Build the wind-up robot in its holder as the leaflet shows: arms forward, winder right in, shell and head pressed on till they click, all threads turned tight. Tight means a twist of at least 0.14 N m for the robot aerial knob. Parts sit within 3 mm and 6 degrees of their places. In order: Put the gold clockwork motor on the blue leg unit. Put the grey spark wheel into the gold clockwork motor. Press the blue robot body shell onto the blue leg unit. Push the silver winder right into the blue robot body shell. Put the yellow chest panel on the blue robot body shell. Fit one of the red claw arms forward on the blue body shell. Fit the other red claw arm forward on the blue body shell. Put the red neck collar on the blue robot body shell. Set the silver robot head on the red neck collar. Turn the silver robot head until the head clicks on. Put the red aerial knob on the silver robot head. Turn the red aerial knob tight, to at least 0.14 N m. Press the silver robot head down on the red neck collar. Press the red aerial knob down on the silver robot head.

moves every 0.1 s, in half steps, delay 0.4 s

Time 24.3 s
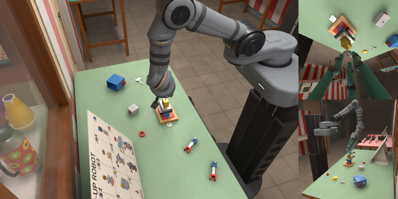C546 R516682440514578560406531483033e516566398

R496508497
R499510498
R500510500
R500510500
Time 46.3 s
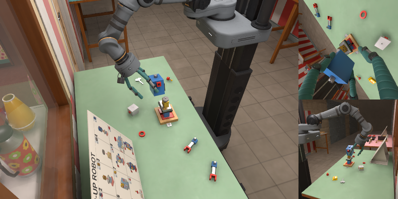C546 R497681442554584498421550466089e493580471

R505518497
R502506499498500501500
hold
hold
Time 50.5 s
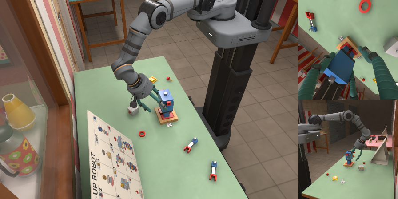C546 R506699436548586515417550477089e502594453

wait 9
R499506498
R499512498
R499514498
R499518498
R499520498
R499522498
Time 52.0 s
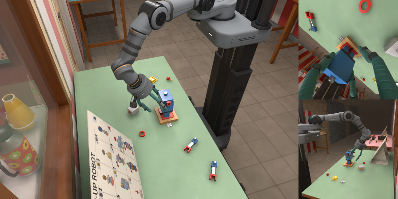C546 R506700436549586515417551477089e502595453

hold
hold
R499512498
R499504498
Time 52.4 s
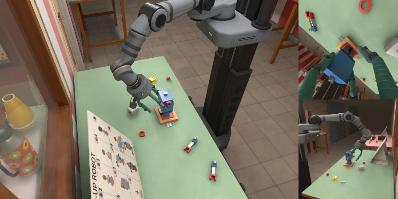C546 R506700436550585515418552477089e501597453

R499502498
hold
hold
hold
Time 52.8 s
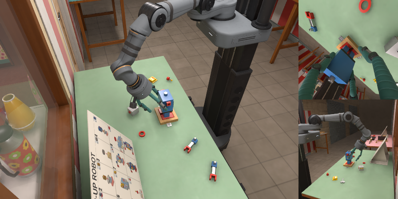C546 R506700436550586515418552477089e501596453

hold
hold
hold
hold
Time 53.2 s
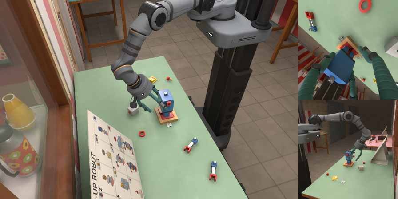C546 R506700436549586515417551477089e501595453

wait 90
R499502498499500503515
hold
R499502498
hold
hold
hold
hold
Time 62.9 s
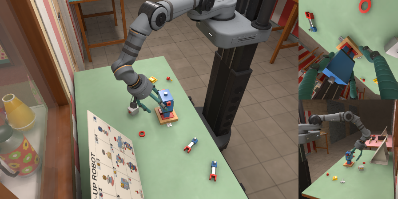C546 R506700436548586515417551477098e502595453

R494490496
R487476496
R477456494
R470440490
R473424491
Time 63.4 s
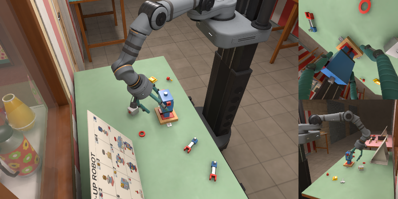C546 R506700436548586515417550477104e502594453

R481416494
R490442498500498500500
R500478500
hold
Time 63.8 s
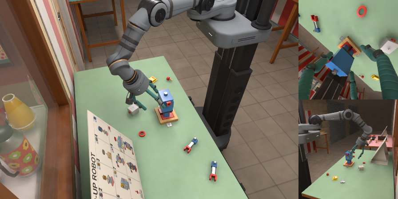C546 R500689434548587514417550477104e501588454

hold
hold
R500500500
B500501498
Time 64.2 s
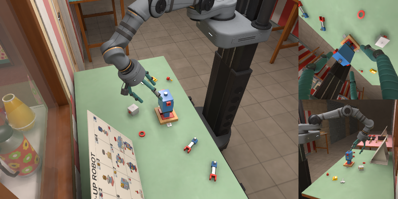C546 R498679434547587514416549476104e502584455

B500503492
B500508484
B500513474
B500517465
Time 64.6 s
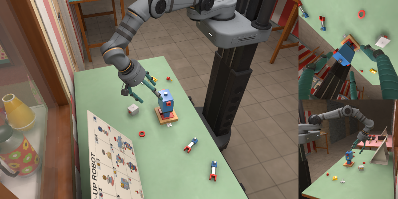C546 R498679434548587515417550476104e502584455

B499521456
B498525449
B497529442
B495532435
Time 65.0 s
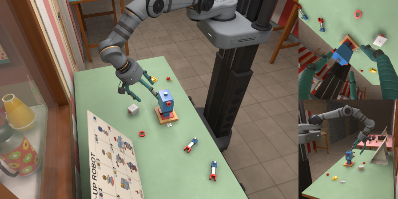C546 R494679436548587512415550481104e498584458

B493536430
B490538426
B487539423
B486540420
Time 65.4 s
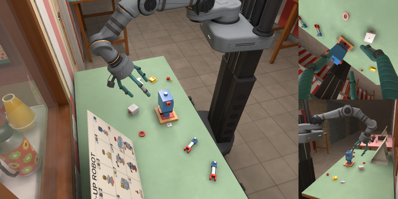C546 R486679442550587505414550493104e493584463

B483540419
B480538419
B478536421
B477533423
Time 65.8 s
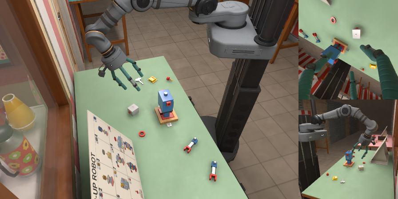C546 R478679454550587494414550512104e489584473

B476530426
B476526430
B477523435
B479520442
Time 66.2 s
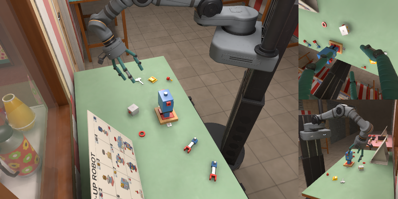C546 R476679470547587482420550533104e492584485

B481516449
B483512457
B487510465
B490507474
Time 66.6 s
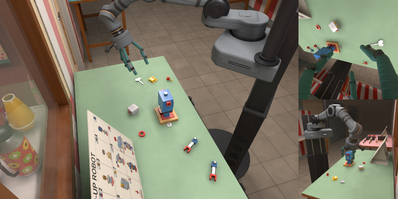C546 R483679486541587471430550551104e502584498

B493504483
B497502492
hold
hold
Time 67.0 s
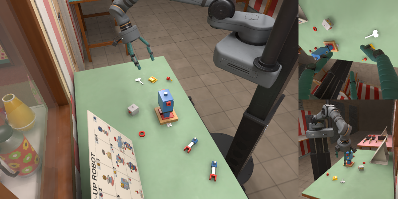C546 R489679495537587467437550559104e509584504

hold
hold
hold
R500502500
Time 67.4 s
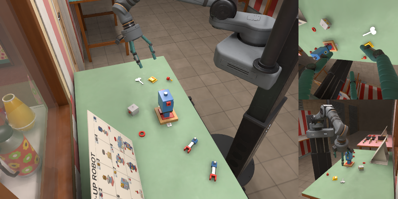C546 R490679497536587466438550561104e510584505

R500514500e500514500
R500530500e500530500
R500544500e500542500
R500552500e498548501
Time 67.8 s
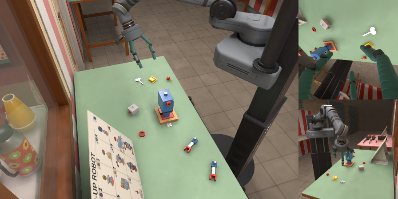C546 R490679497537587466438550561104e510584505

R500548500e498546501
R500538500e500538500
R500536500e500536500
R500536500e500536500
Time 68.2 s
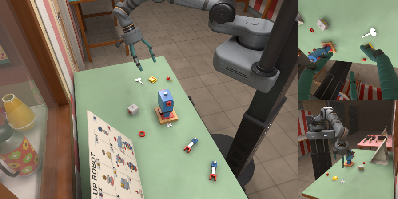C546 R490687497537587466438550561104e510593505

R500528500e502530499
hold
hold
hold
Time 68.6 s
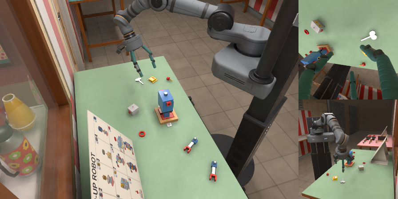C546 R490696497537587466438550561104e510601505

hold
hold
R486508516508504507460
R472514534517508516500
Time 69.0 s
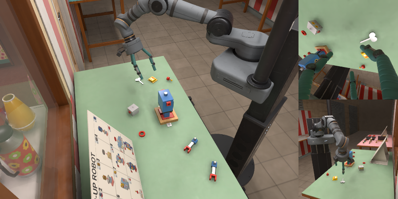C546 R490698497536587466438550561104e510603505

R467518546525512523500
R465520549531516527500
R464520548535516529500
R465522547533516530500
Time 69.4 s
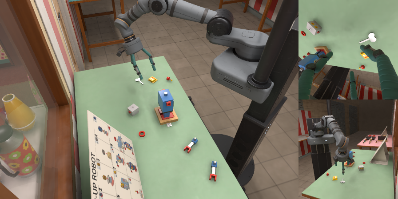C546 R488699499533589469438545564103e511601505

R469528540526512525500
R472534534520508517500
R481536521511504508500
R491532509504502503500
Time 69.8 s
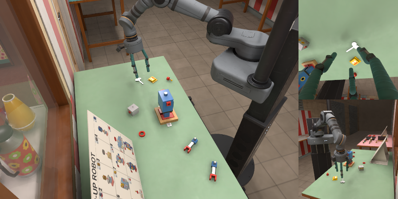C546 R480704509512599488439516578071e514591503

R497520504
hold
hold
hold
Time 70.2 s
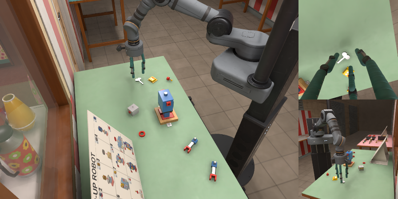C546 R476710515501600499443501582064e513593502

R500506500503496501500
R500514500503494501500
R501522497
R500526500
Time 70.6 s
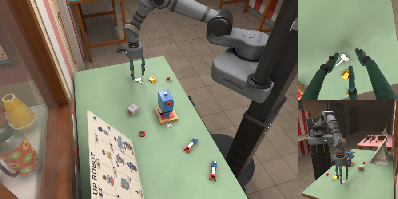C546 R476713516501600500443501582064e512595503

R498520501
R500514500
hold
hold
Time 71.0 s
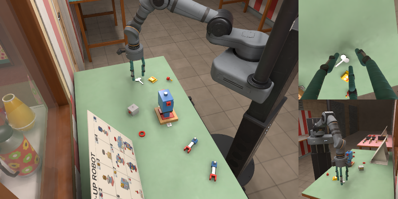C546 R476716515500600501441500581064e511596502

R500500500
R500500500500500500460
R500500500500500500460
R500500500500500500460
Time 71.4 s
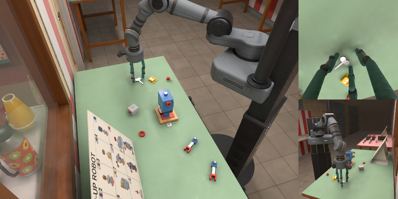C546 R476719515500600501441499581064e510599502

R500500500500500500460
R500500500500500500460
R500500500500500500460
R500500500500500500460
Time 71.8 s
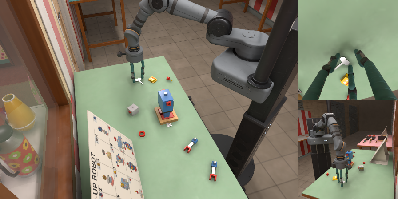C546 R475719515500600501441499581053e510599502

R500500500500500500460
hold
hold
hold
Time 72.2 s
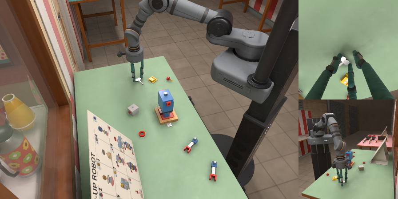C546 R476719515500600501441499581044e510599502

hold
hold
hold
hold
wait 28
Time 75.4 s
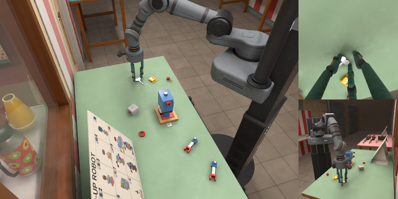C546 R475719515500600501441499581043e510599502

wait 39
R500490500
R500478500
R500464500
R502460499
R500472500
hold
